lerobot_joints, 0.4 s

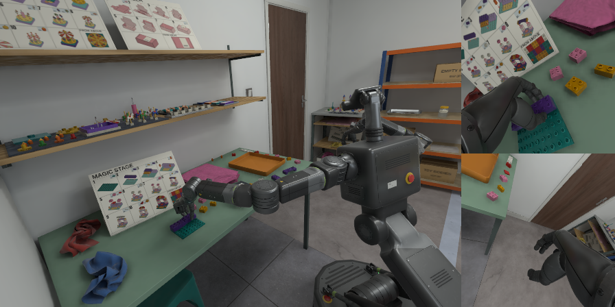R joints 66 69 -28 130 68 -96 47, 449 -301 134, 0 0 -100, 100 0 0, 44, tips 15 17 125, 24 76 125, 6 76 125, -10 40 66, -21 39 60. L joints 111 98 -99 57 102 -53 -18, 369 790 31, 3 -2 -100, -90 -44 -2, 25, tips 15 -25 124, 24 -65 126, 5 -66 125, -10 -42 56, -22 -42 51. Torso joints 152. Base. Camera -554 879 648, 88 -32 -34, -37 -92 -9
{"right_j1.pos": 66.1, "right_j2.pos": 68.6, "right_j3.pos": -27.7, "right_j4.pos": 130.2, "right_j5.pos": 68.1, "right_j6.pos": -96.1, "right_j7.pos": 47.4, "right_grip.pos": 46, "right_thumb_x.pos": 15.1, "right_thumb_y.pos": 17.1, "right_thumb_z.pos": 124.5, "right_index_x.pos": 23.7, "right_index_y.pos": 76.2, "right_index_z.pos": 125.3, "right_middle_x.pos": 5.8, "right_middle_y.pos": 76.1, "right_middle_z.pos": 125.1, "right_ring_x.pos": -9.9, "right_ring_y.pos": 40.0, "right_ring_z.pos": 66.0, "right_little_x.pos": -21.5, "right_little_y.pos": 38.6, "right_little_z.pos": 59.6, "left_j1.pos": 110.8, "left_j2.pos": 97.9, "left_j3.pos": -99.3, "left_j4.pos": 57.5, "left_j5.pos": 101.9, "left_j6.pos": -52.6, "left_j7.pos": -18.1, "left_grip.pos": 26, "left_thumb_x.pos": 14.6, "left_thumb_y.pos": -25.2, "left_thumb_z.pos": 124.0, "left_index_x.pos": 24.4, "left_index_y.pos": -65.2, "left_index_z.pos": 125.7, "left_middle_x.pos": 5.5, "left_middle_y.pos": -65.8, "left_middle_z.pos": 124.9, "left_ring_x.pos": -10.4, "left_ring_y.pos": -42.2, "left_ring_z.pos": 56.0, "left_little_x.pos": -21.9, "left_little_y.pos": -41.8, "left_little_z.pos": 51.3, "t1.pos": 151.9, "forward.pos": 0.0, "left.pos": 0.0, "turn_left.pos": 0.0}

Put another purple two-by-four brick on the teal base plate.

{"right_j1.pos": 66.9, "right_j2.pos": 68.2, "right_j3.pos": -27.7, "right_j4.pos": 130.2, "right_j5.pos": 68.3, "right_j6.pos": -96.8, "right_j7.pos": 47.4, "right_grip.pos": 46, "right_thumb_x.pos": 15.0, "right_thumb_y.pos": 17.3, "right_thumb_z.pos": 124.5, "right_index_x.pos": 23.2, "right_index_y.pos": 75.9, "right_index_z.pos": 125.3, "right_middle_x.pos": 5.8, "right_middle_y.pos": 75.8, "right_middle_z.pos": 125.1, "right_ring_x.pos": -10.0, "right_ring_y.pos": 40.0, "right_ring_z.pos": 66.0, "right_little_x.pos": -21.0, "right_little_y.pos": 39.1, "right_little_z.pos": 59.3, "left_j1.pos": 112.2, "left_j2.pos": 97.8, "left_j3.pos": -103.2, "left_j4.pos": 57.3, "left_j5.pos": 103.6, "left_j6.pos": -50.6, "left_j7.pos": -19.0, "left_grip.pos": 11, "left_thumb_x.pos": 18.6, "left_thumb_y.pos": -57.9, "left_thumb_z.pos": 111.3, "left_index_x.pos": 20.8, "left_index_y.pos": -47.4, "left_index_z.pos": 119.5, "left_middle_x.pos": 5.1, "left_middle_y.pos": -49.8, "left_middle_z.pos": 118.2, "left_ring_x.pos": -10.6, "left_ring_y.pos": -42.5, "left_ring_z.pos": 55.6, "left_little_x.pos": -21.2, "left_little_y.pos": -40.9, "left_little_z.pos": 52.1, "t1.pos": 150.0, "forward.pos": 0.0, "left.pos": -0.3, "turn_left.pos": 0.0}
